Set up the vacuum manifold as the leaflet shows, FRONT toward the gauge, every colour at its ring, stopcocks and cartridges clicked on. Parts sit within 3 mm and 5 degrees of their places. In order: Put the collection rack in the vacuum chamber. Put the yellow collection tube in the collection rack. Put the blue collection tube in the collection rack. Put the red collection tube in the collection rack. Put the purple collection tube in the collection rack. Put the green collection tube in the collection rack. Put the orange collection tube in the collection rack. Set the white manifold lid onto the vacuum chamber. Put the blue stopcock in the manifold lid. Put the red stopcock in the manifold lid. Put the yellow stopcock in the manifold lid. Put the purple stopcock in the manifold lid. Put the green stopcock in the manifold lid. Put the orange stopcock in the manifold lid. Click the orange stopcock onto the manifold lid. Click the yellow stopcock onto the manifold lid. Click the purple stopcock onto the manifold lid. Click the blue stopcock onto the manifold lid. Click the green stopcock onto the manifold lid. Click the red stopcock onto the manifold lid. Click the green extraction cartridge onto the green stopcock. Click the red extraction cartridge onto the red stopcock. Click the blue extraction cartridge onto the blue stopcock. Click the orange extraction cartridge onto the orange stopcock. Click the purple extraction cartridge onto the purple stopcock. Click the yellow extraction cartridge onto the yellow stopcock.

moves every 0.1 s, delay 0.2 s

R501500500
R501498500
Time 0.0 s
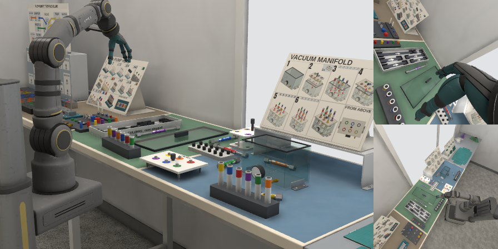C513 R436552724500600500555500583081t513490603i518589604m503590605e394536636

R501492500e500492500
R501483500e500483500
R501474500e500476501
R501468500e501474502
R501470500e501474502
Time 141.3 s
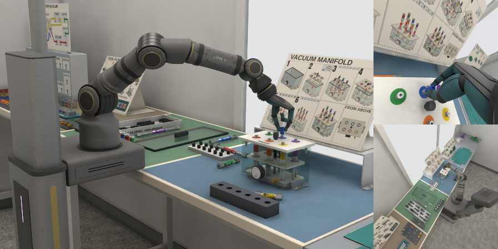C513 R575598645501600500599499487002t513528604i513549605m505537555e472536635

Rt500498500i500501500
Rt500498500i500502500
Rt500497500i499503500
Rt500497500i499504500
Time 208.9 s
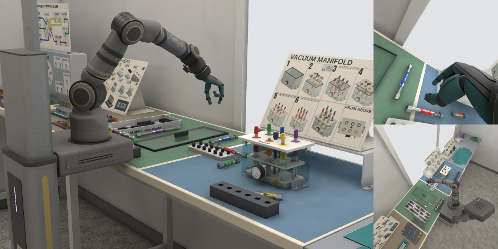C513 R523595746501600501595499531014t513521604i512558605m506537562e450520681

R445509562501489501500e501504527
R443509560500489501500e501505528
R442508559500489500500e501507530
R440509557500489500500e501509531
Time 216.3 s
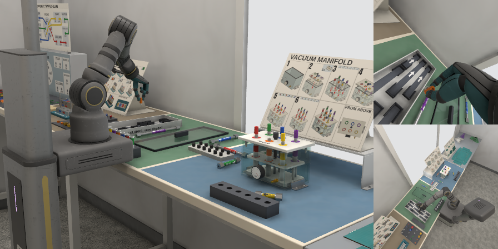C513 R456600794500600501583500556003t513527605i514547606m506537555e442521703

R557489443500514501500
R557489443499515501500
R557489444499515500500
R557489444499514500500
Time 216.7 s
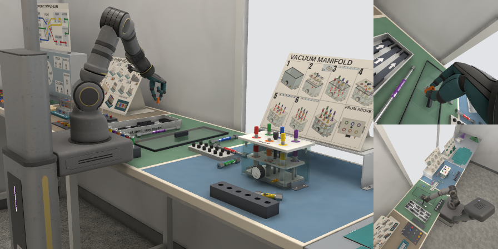C513 R475597774500600501591500541003t513527605i514547606m506537555e435514691

R558489444500514500500
R558489444500514500500
R557489444500514500500
R557489444500514499500
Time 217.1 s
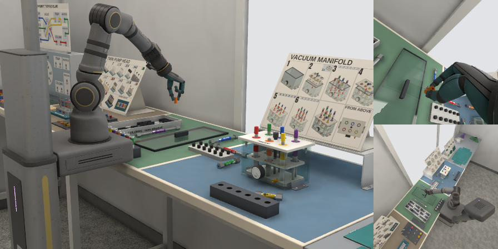C513 R494593754499600501597500525003t513527605i514547606m506537555e430512686

R557489443500514499500e514503487
R557489443500515500500
R557489444500515500500
R554490447499514500500
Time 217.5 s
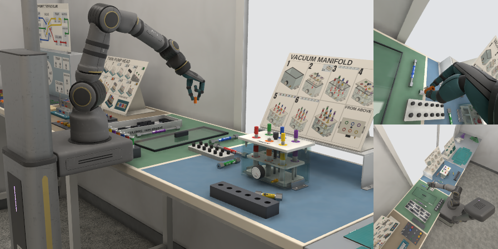C513 R513589735500600501600500508003t513527605i514547606m506537555e433513681

R549491452499512500500
R540493461500509500500
R529494471500507499500
R518496482500505499500
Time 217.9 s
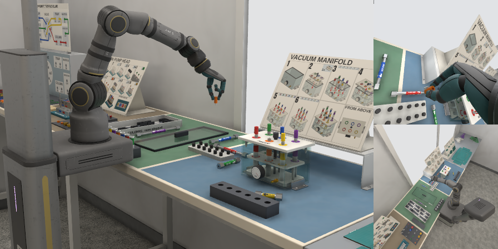C513 R531586717499600501600501493003t513527605i514547606m506537555e441516677

R509498491
hold
hold
hold
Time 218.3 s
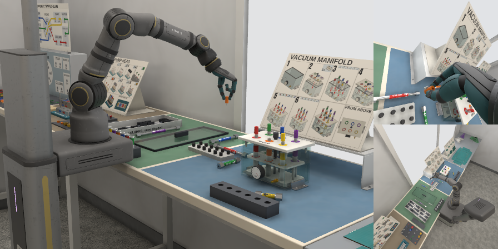C513 R537585710500600501599500487003t513527605i514547606m506537555e443517676

hold
hold
R500500501
hold
R500500501
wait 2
B499497500
B497490500
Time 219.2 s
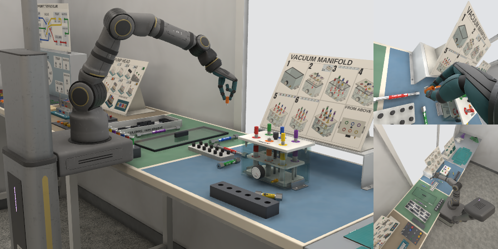C513 R537585711500600501599500487003t513527605i514547606m506537555e443517676

B493479500
B489468500
R501500497 B486458501
B483450501
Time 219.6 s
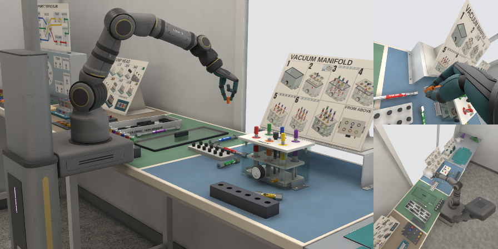C513 R539585705500600501599500487003t513527605i514547606m506537555e446517668

B481444501
B480440500
B479438500
B479437501
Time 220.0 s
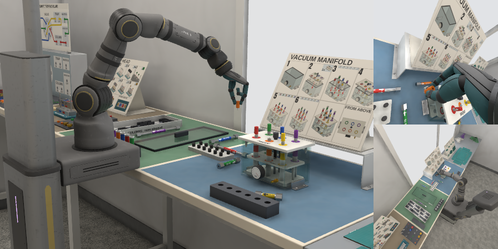C513 R546585683500600501599500487003t513527605i514547606m506537555e454517645

B480439501
B481443501
B483449501
B485457500
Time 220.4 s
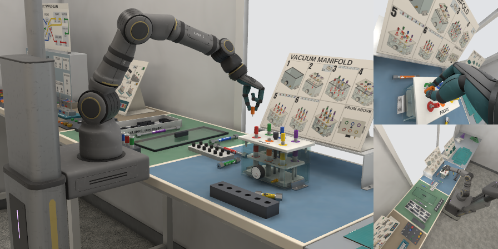C513 R556585656500600501599500487003t513527605i514547606m506537555e463517619

B488466500
B492476500
B496487500
hold
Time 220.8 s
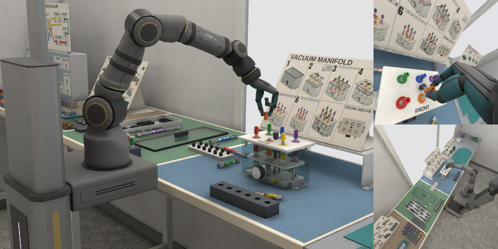C513 R562585639500600502599500488003t513527605i514547606m506537555e469517603

hold
hold
hold
hold
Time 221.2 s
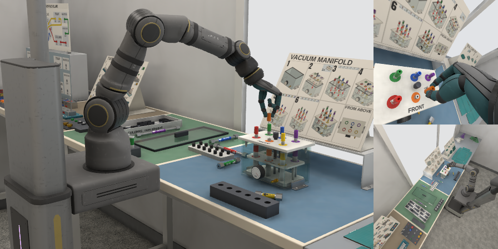C513 R562585638500600501599500488003t513527605i514547606m506537555e469517602

R501505498
R501511497
R502519495
R502523495
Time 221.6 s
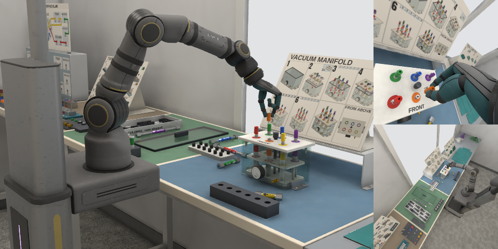C513 R562586637500600501599500487003t513527605i514547606m506537555e469517602

R502521497
R501516498
R501509499
hold
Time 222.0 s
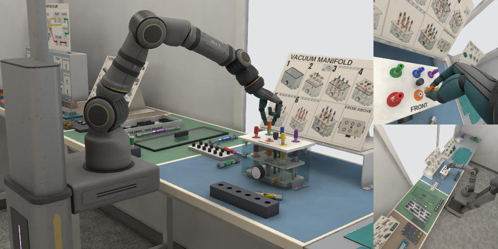C513 R563593636500600501599500487003t513527605i514547606m506537555e471518602

hold
hold
R500502500501500500500
R500504500
R500505500
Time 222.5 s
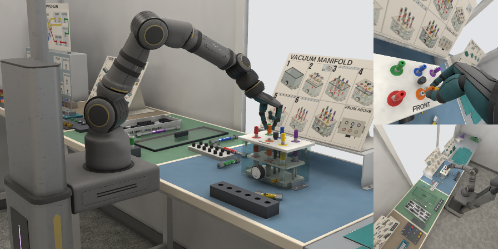C513 R563594636500600501599500488003t513527605i514547606m506537555e472519602

R501504500
R501503500
R501503500
R500505500
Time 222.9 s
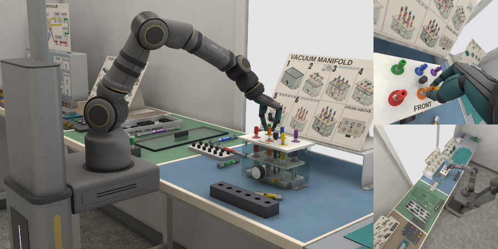C513 R563596636500600502599500488003t513527605i514547606m506537555e472519602

R500506500
R500505500
hold
hold
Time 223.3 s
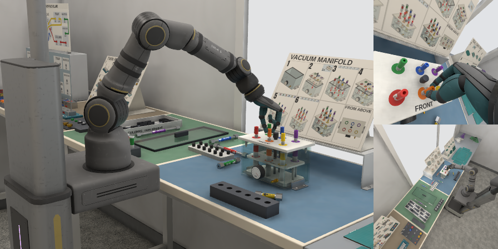C513 R563598636500600502599500488003t513527605i514547606m506537555e473519602

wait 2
Rt501506498i501494498m500501499
Rt500502499i500498499m500500499
Rt500499500i500501500m500499500
Rt500499500i500501500m500499501
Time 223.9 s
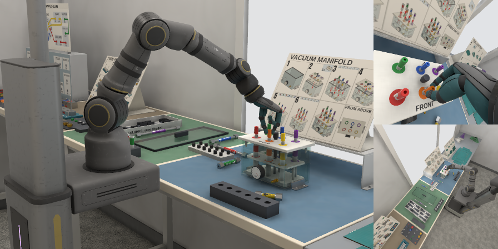C513 R563598636500600502599500488003t513527604i514547606m506537555e473519602

Rt500498500i500502500
Rt500497500i500502500
Rt500495500i499507500m500500501
Rt500496500m500499502
Rt500499500i499505499m500499503
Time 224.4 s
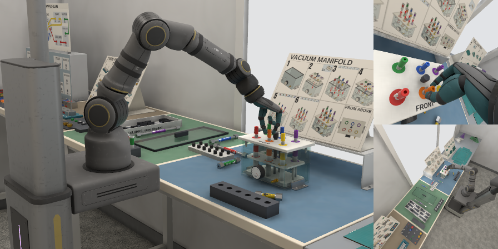C513 R563598636500600502599500488008t513523605i513551606m506536556e473519602

Rt500502500m500499503
R500498500t500502500m500500502
R500492500m500500502
R500484500
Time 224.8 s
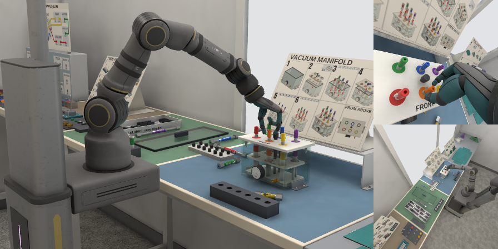C513 R563598636500600502599500488011t513522605i513556605m506535559e473519602

R501480500m500500502
R501480501
R500487501
Rm499501501
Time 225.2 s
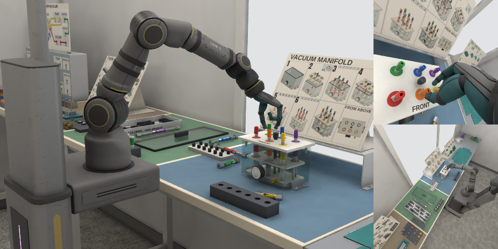C513 R563592635500600502599500488010t513523605i513556605m506535561e471518602

hold
R501499500
Ri500499500m500501501
hold
Rt504502500i500503501m500500501
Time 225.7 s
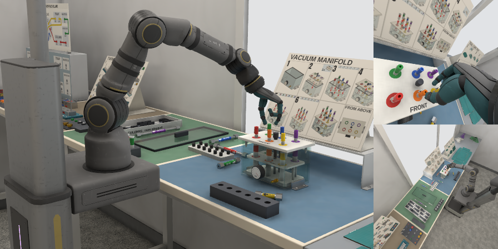C513 R563591636500600502599500488011t513523605i513556605m505536562e470518602

Rt523512497i499518501m500500512
Rt539528487i501541493m498524538
Rt538542474i505553481m497569537
Rt518548464i508542479m496585512
Rt497540468i507524484m501565489
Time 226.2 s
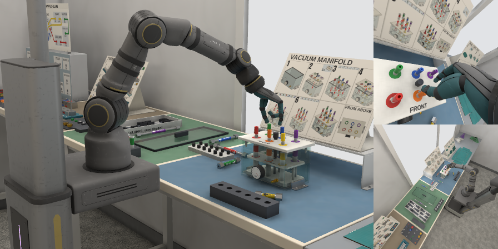C513 R563591636500600502599500488013t544539599i512585604m504545591e470518602

Rt492523481i506510491m502529484
Rt497508491i503498501m502508494
Rt499496505i500463516m501485509
Rt496485515i497427502m500437512
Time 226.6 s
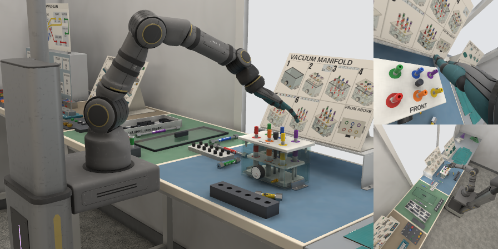C513 R563591636500600502599500488024t552584564i521618584m503623591e470518602

Rt487478520i496426467m501413481
Rt478476516i496456454m501433452
Rt482484509
Rt490492503
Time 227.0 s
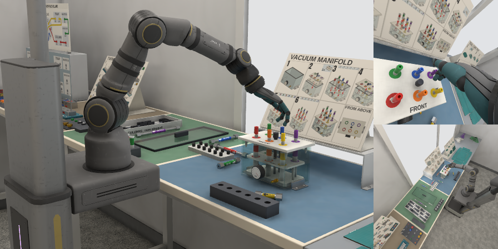C513 R563591636500600502599500488000t544568580i518538575m504546591e470518602

Rt496496501m500500493
Rt499498501i500500499m500500497
R498503501
R494510503499500500500t500499500
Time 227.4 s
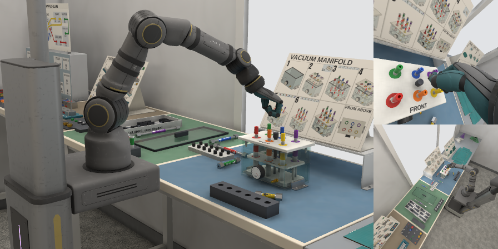C513 R563591636500600502599500488000t529556586i517535554m505533555e470518602

R489517505t501499499
R486523508498500500500t499500499
R488526506
R493526505t499500500
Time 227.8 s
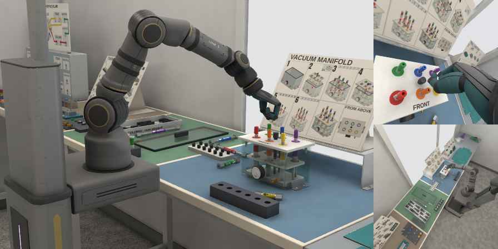C513 R561594637500600501599500488000t530555586i517535554m505533554e470518604

R497524502e510505500
R499521500
R499516500
Rm500501500
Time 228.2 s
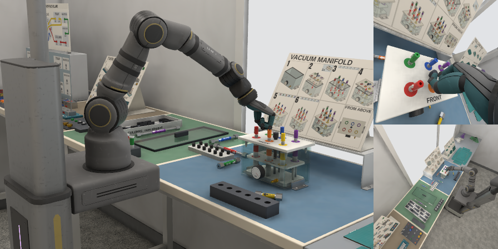C513 R558602638501600500599499488000t529555585i517535554m505533554e472518604

hold
hold
R500503500m500501501
R501493499
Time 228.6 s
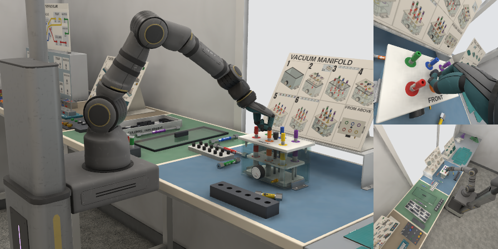C513 R558602638503600499599497488000t529555586i517535554m505534553e472518605

R506487493
R512484485
R520489475
R525497470
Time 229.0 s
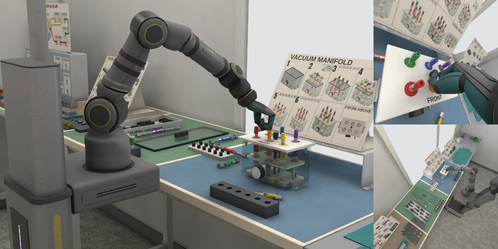C513 R559600637501600500599499488000t529555586i517535554m505534554e471518603

R521508475m500499500
R513517484
R505522493
R502522498
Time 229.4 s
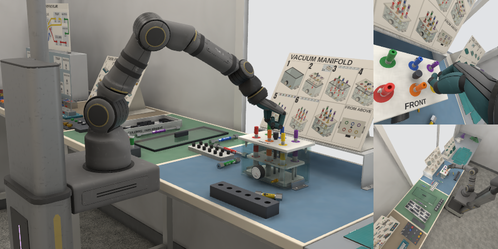C513 R566600628500600500599500487000t529555586i517535554m505534554e475520600

R500519500
R499517500m500501501
R499508500
R499499500
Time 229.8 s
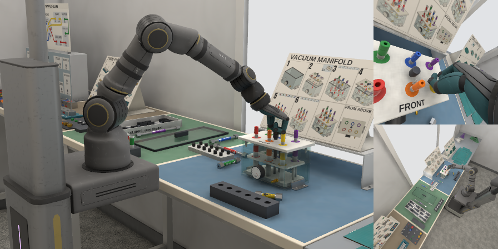C513 R567602627503600500599497488000t529555586i517535554m505533553e476521601

R502491502
R507484505m500501501e502503495
R517485514e513509498
R525491521e524517503
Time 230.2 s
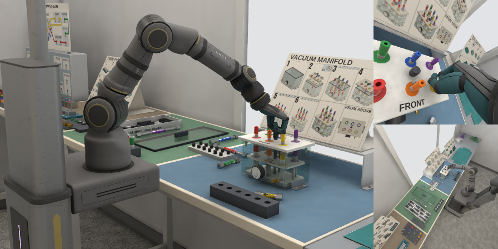C513 R567601628501600500599499488000t529555586i517535554m505534554e475521600

R529500524
R526505521
R517512514
R509518507
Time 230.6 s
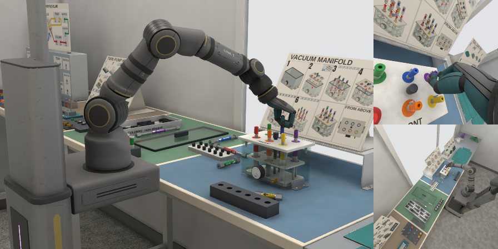C513 R575599634500600500599500487000t529555586i517535554m505534554e484527602

R503521503
R501519501
R499518500
R499516500
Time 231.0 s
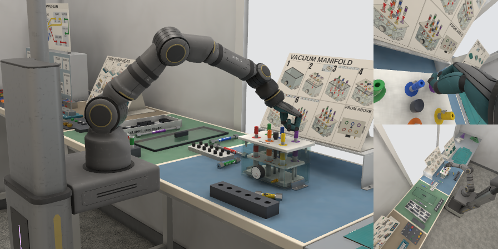C513 R579602636501600500599499488000t529555586i517535554m505534553e486530603

R499505500m500500501
R499495501
R495488506
R489484513
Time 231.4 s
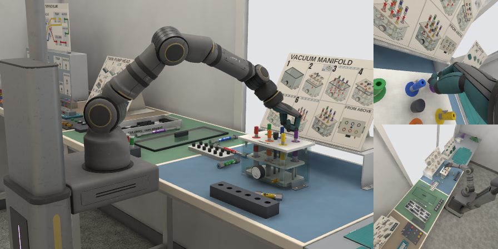C513 R579602636502600499599498487000t529555586i517535554m505534553e486529604

R480487523
R475495530e491491509
R479507526
R487517516
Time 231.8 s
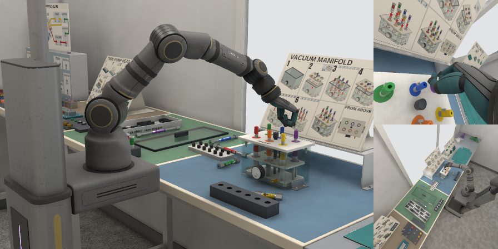C513 R574598642500600500599500488000t529555586i517535554m505534554e483526606

R495522507
R498522503
R499518501
R499515500
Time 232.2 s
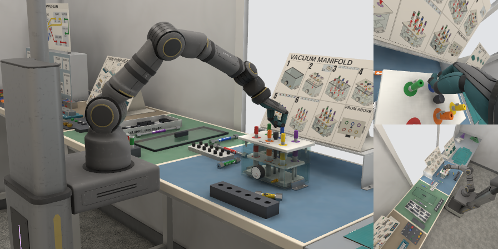C513 R570602647501600500599499487000t529555586i517535554m505533554e483526608

R500505500
R499494501
R495488506
R490484513
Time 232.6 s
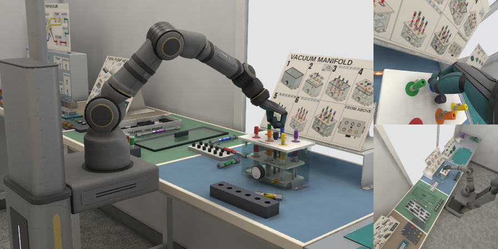C513 R570602647502600499599498487000t529555586i517535554m505533554e483526608

R481487523
R475495530
R479507526
R487517516
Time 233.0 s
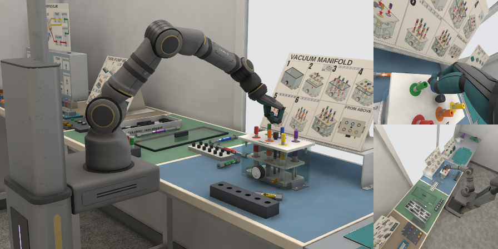C513 R566598653500600500599500488000t529555586i517535554m505534554e480524610

R495522507e508506503
R499522502
R499518500
R499516500
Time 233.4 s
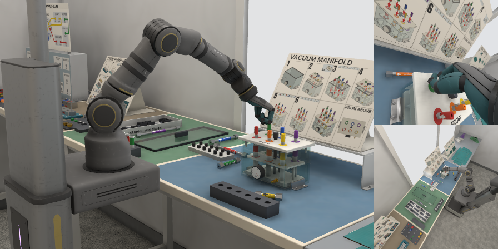C513 R562602659501600500599499488000t529555586i517535554m505533554e481525612

R500507500
R499498499
R497490497
R493484494m500501500
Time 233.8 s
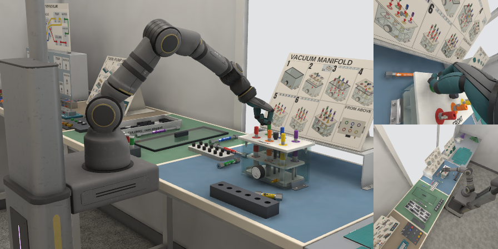C513 R562602659502600500599498488000t529555586i517535554m505533554e480524612

R484485486
R475492479
R472499477
R475504479m500499500
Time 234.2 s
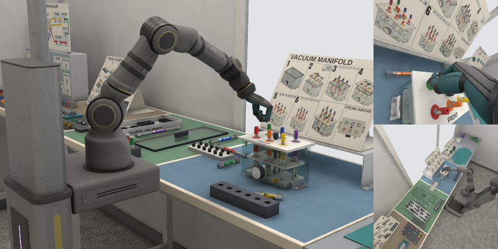C513 R558598656500600500599500488000t529555586i517535554m505534554e474520610

R483512486
R492519493
R498521498
R500520500
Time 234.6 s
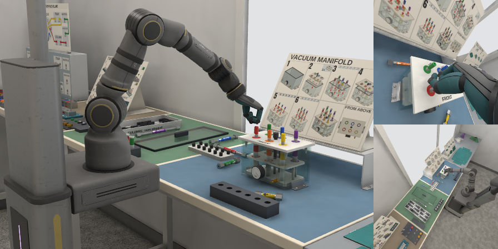C513 R550600650500600500599500488000t529555586i517535554m505534554e468517609

R499518499m500501501
hold
hold
hold
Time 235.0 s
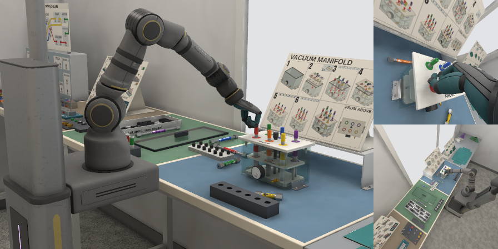C513 R550602649503600500599497488000t529555586i517535554m505533553e469517610

R500508500
R500499500
R500487500
R500474500m500501501
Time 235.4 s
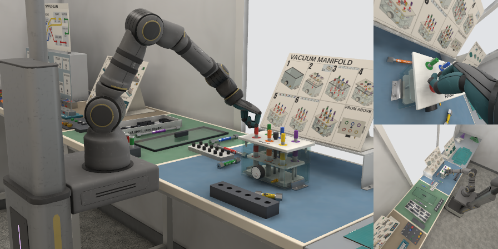C513 R550602649502600499599498488000t529555586i517535554m505533553e468517610

R500469500
R500474500
R501485500
R501493500m500499499
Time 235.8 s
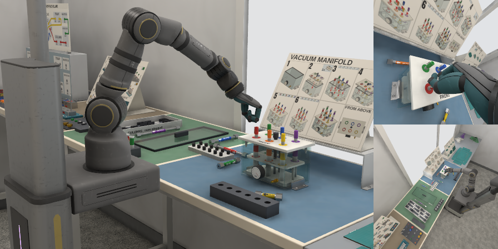C513 R549595649500600500599500487000t529555586i517535554m505534554e464515609

hold
hold
hold
Rt500499502i501498503
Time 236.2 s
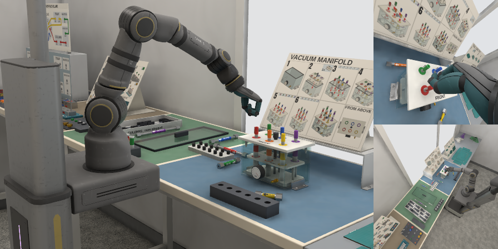C513 R549592649500600500599500488000t529555586i517535554m505534553e464515609

Rt499488510i500496521m500501502
Rt495467520i500511544m500501504
Rt486446517i498543548m500501506
Rt485449507i498553531m500502507
Rt488465498i496544506
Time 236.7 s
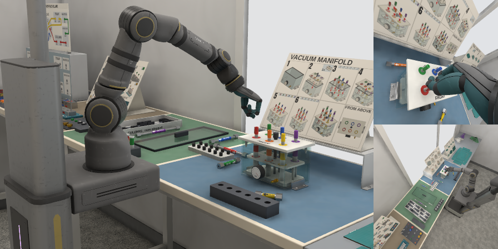C513 R549592649500600500599500488000t528535601i517535587m505534556e464515609

Rt494483496i497521496
hold
hold
hold
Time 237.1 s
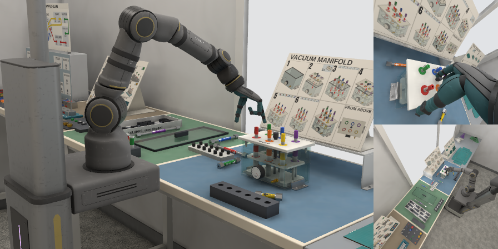C513 R549592649500600500599500488057t513492604i513586605m505536562e464515609

Rt500499500
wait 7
R494500508499500500500t500505501i500495500
R487501517499499500500t500511501i500489500
R474502530498497500500t500515501i500490500e497499506
